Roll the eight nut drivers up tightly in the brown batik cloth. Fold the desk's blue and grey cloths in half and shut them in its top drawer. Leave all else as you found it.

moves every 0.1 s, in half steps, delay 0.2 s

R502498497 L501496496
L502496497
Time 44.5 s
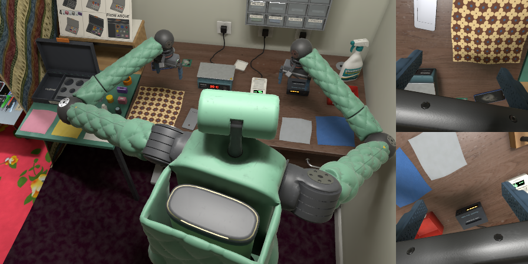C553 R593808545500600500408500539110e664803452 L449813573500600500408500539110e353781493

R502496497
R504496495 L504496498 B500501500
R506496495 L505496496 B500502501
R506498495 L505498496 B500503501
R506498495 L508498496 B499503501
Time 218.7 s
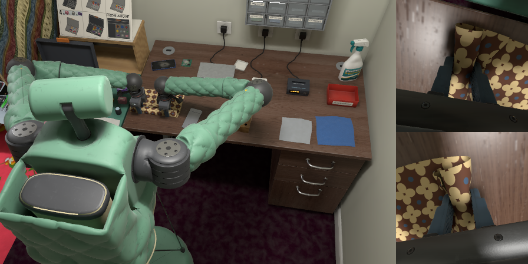C553 R441871560499600496481496402026e546776505 L404871567499600496518504598026e289771546

R501494498482500504500 L501494498482502504500
R500494497482500504500 L501494498482500504500
R500494500482502504500 L501492498482500504500
R500494500482500504500 L501492498483500502500
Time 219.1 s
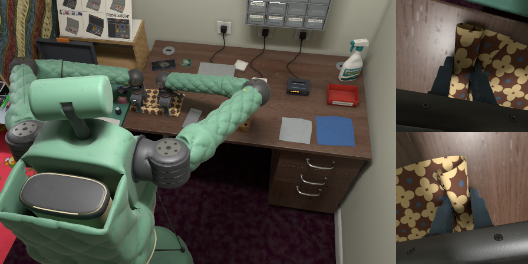C553 R441870560497598482482482403023e545777506 L404871567496598483518518597026e292772547

R501494498483500502500 L500494500483500502500e524508508
R501494498483500502500e480506513 L501494498482500504500
R500494500482500504500 L501494498482500504500
R500494500486500502500 L501494498486500502500
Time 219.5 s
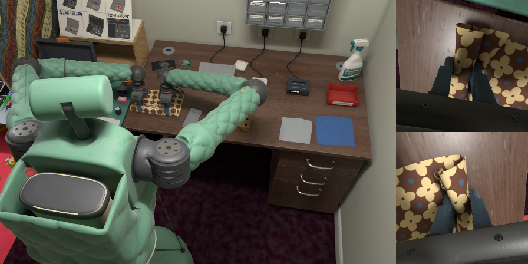C553 R441870560494595469482469407023e542778507 L404870567494595469517531593026e295772548

R500496497
R500496497499500502500
hold
hold
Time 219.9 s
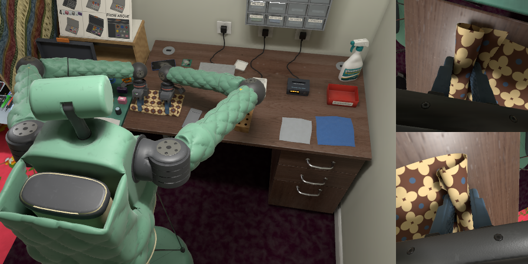C553 R441869561493592461482461410023e541779508 L404869567493592462517539590026e296773549

hold
hold
hold
hold
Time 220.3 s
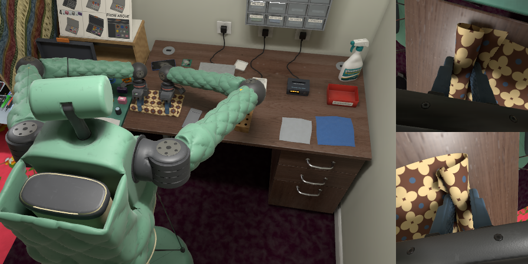C553 R441869561492592461483461410023e541779508 L404869567493592462517539591026e296773549

hold
hold
hold
hold
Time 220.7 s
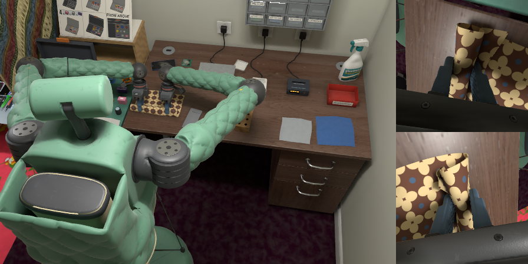C553 R441869561492592461483461410023e541779508 L404869567493592462517539591026e296773549

hold
hold
hold
hold
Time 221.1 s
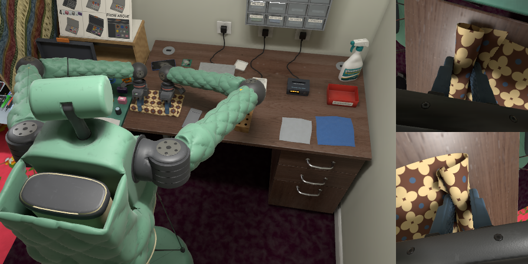C553 R441869561492592461483461410023e541779508 L404869567493592462517539591026e296773549

hold
hold
hold
hold
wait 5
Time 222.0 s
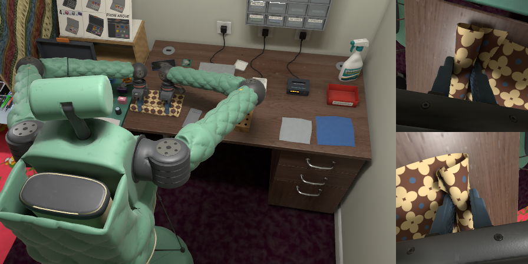C553 R441869561492592461483461410023e541779508 L404869567493592462517539591026e296773549

hold
hold
hold
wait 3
R501498498500500500496 L501496498497500500500
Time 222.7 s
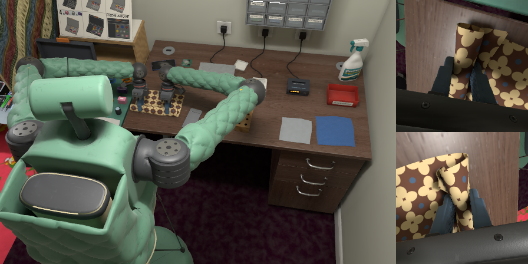C553 R441869561492592461483461410023e541779508 L404869567493592462517539591026e296773549

R502498501497498500500 L500496500
L498496499497500500500
L500496497
R501496498
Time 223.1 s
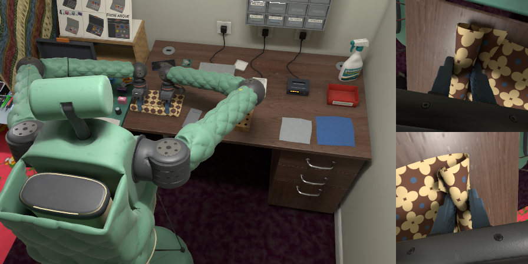C553 R441869561492591460483459410019e540779509 L404869568493591460517541590026e297774549

hold
hold
hold
hold
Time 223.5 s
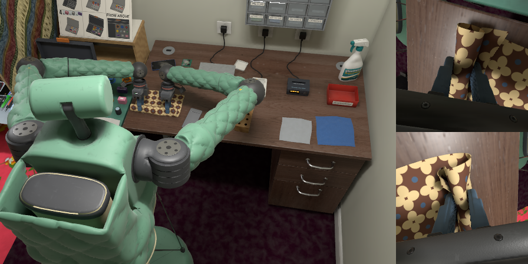C553 R441869561493591460483459410019e540779509 L404869567493591460517541590026e297774549

hold
R500500500500502500493
R502500501 L500496500502500501500
R502500501
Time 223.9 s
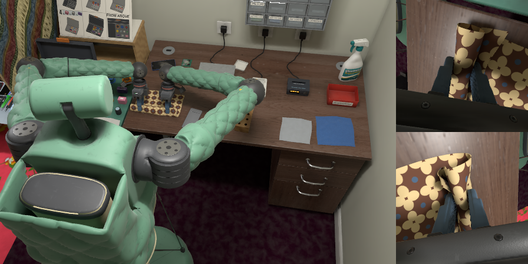C553 R441869561492591460483459410014e540779509 L404869567493591460517541590024e297774549

hold
hold
hold
hold
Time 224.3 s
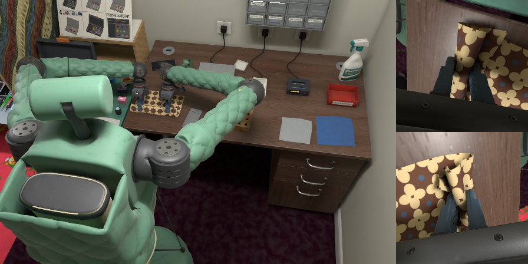C553 R441870562492591460483459410014e540779509 L404869568492591460517540590023e297773549

R501496498493500502500 L501496498492500501500
R501494498485498504500 L501494498484500501500
R501496498483500502500 L501496498483500502500
R500496500483500502500 L500494500482500504500
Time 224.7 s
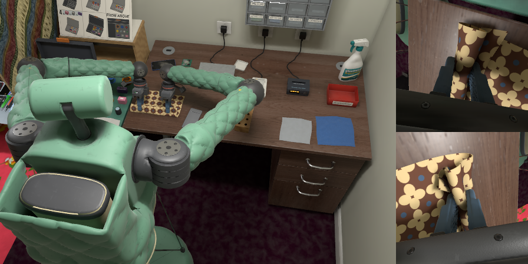C553 R441869562491589455484454413014e539780509 L404869568492589455516546587023e298775549

R500494500482500504500 L502492501482500504500
R501494498482500504500 L500494500482500504500
R501494498482500504500 L501494498482500504500
R498494499482500504500 L501494498482500504500
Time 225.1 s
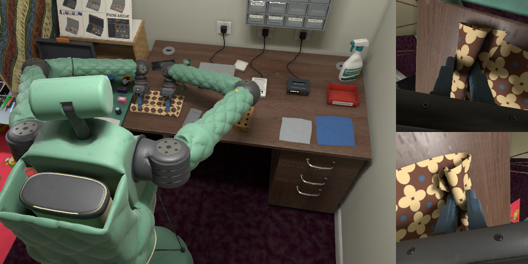C553 R442869562489582443485442420014e535783511 L404868568489582443515558580023e302777550

R498494499482500504500 L501494498483500502500
R501494498483500502500e468514516 L500494500483500502500e537514508
R503496500483500502500 L502494501482500504500
R502496501482500504500 L502494501484500505500
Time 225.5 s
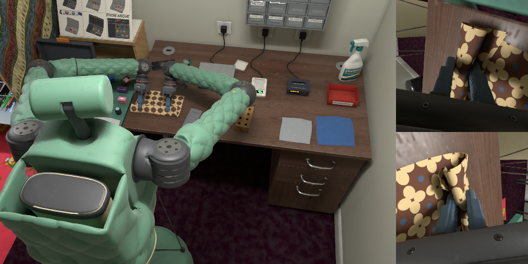C553 R441868562487573432486431429014e531786512 L404867568488573432514569571023e306779551

R500496500482500504500 L501496498483500502500
R501494498482500504500 L501494498483500502500
R501496498483500502500 L500496500482500504500
R501496498485500504500 L500496500484500505500
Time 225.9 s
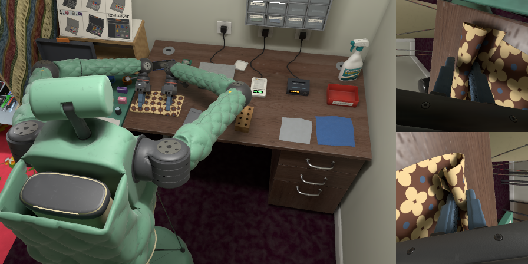C553 R442868563485562423488422439014e527789514 L405867569486563423512578562023e311782551

R500496497490500503500 L501496498490500503500
hold
R501496498
hold
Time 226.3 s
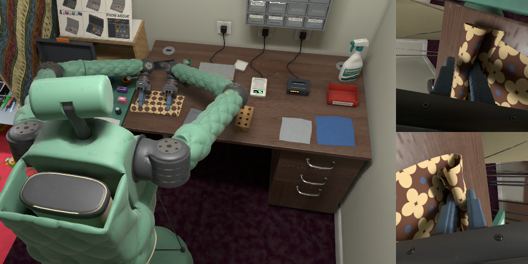C553 R441868563484556419490417445014e524791514 L405867569485556418510583555023e314784551

hold
hold
L500498500
L500496503
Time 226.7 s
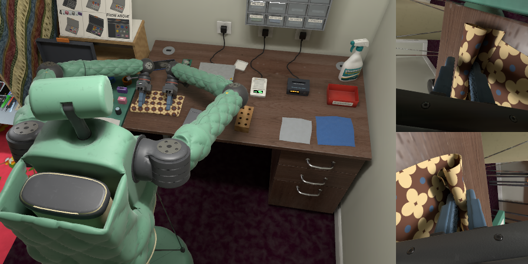C553 R442868563484556419490417445014e524791514 L405867569485556419510583555023e314784551

L501496506
L502494504500502500500
L502494504
L502496504
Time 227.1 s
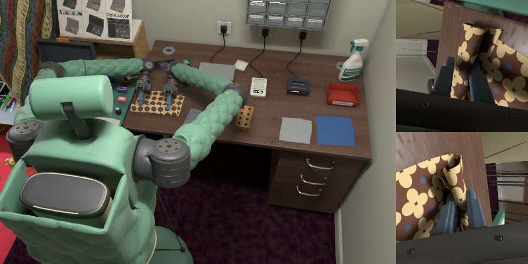C553 R442868563484556419490417445014e524791514 L405866571485556419511583555023e315784551

L501496506
L501494508502500501500
L503494510503500500500
L501494508503500500500e526502505
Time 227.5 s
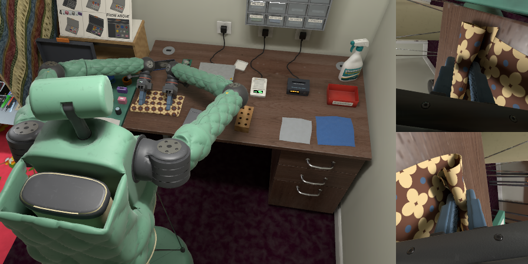C553 R442868563484556419490417445014e524791514 L405866572484556419511583555023e316784552

L501496508e526500505
L504494508503500500500
L502496507
L501494508503500500500
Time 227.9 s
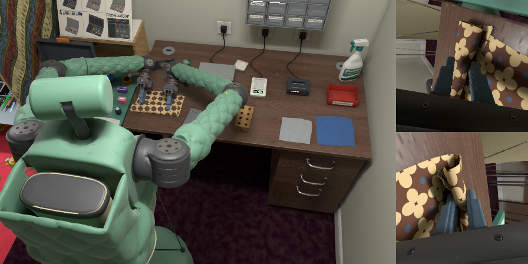C553 R442868563484556419490417445014e524791514 L406865575484558420511582557023e317783552

L501496508
L502494507
L503496502
hold
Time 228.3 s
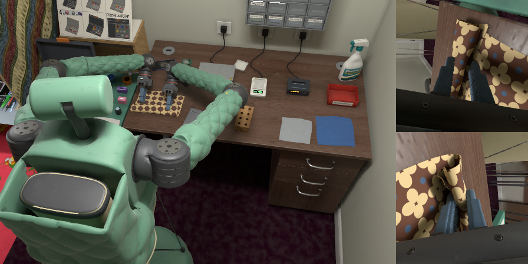C553 R442868563484556419490417445014e524791514 L406865577485558420511581557023e318782553

hold
hold
L500492497511500498489
L499490494520500497500
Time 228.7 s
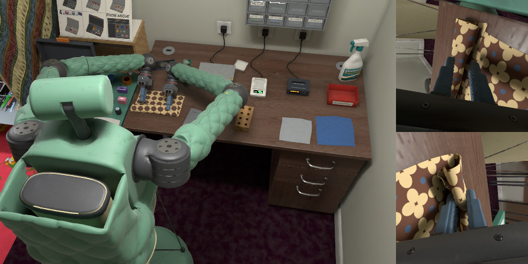C553 R442868563484556419490417445014e524791514 L406865577485558420511581557023e319782553

L499488494521500496500
L499488494521498496500
L501488496521498496500e487484500
L499490494521500496500e487484500
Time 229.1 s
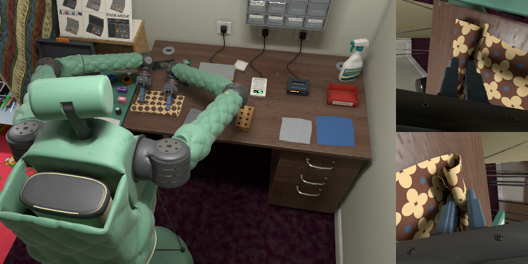C553 R442868563484556419490417445014e524791514 L406863576487570430513571569012e312778552

L500492493524500495500e481484498
L500496490526500495500
L498496489529500495500
L498496489529500495500
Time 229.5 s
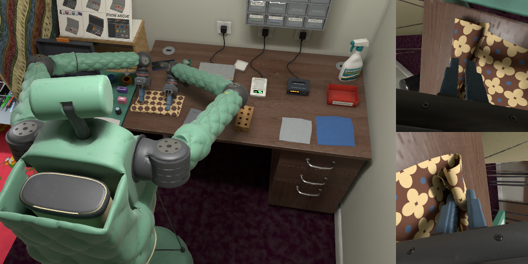C553 R442868563484556419490417445014e524791514 L406862575490584447515554582012e305773552

L498498489529500495500
L498498489529500495500
L498498489529500495500
L500498490528500493500e484490495
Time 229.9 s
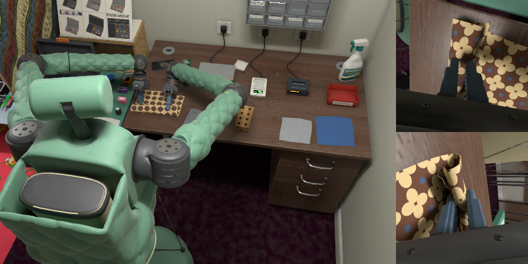C553 R442868563484556419490417445014e524791514 L405862573493593464517537592012e297769550

L500500490526500495500
L500500490528500496500
L500504490525500497500
L499504492521500496500
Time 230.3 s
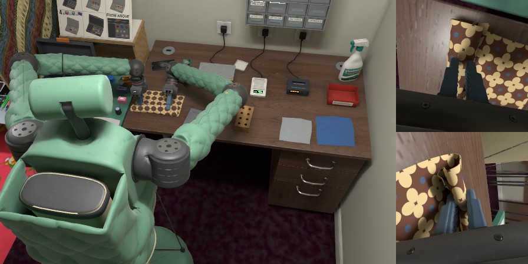C553 R442868563484556419489417445014e524791514 L405863571497599487518513597012e291766548

L500508493518500496500
L501508496517500498500
hold
L501498498504500498500
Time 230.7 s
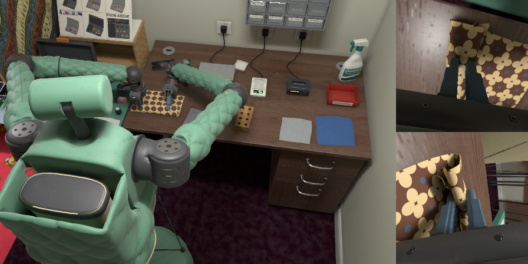C553 R442868563484556419489417445014e524791514 L405865570499600499518501598012e288767547

L501496498501500498500
hold
hold
L502500497
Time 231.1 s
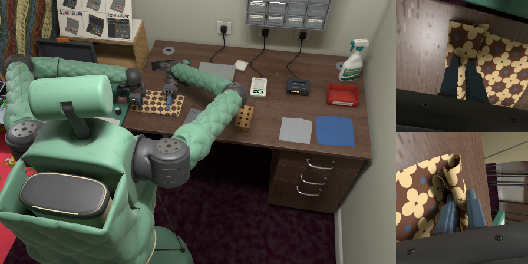C553 R442868563484556419489417445014e524791514 L405865570500600500518500598012e288767546

hold
L501502496
hold
L501502498
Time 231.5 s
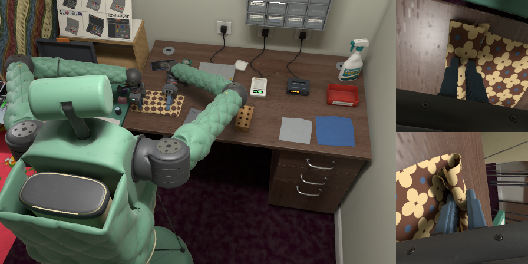C553 R442868563484556419490417445014e524791514 L405866570500600500518500598012e288767546

hold
L500502497
L500502497499500502500
hold
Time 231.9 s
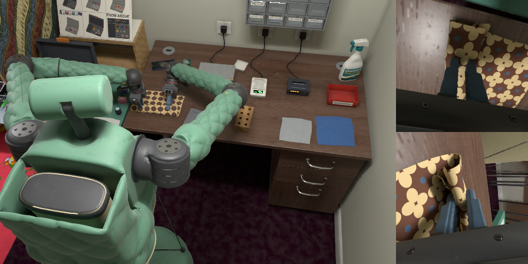C553 R442868563484556419490417445014e524791514 L405867570500600500518500598012e288768546

L501496498500500500500
hold
hold
hold
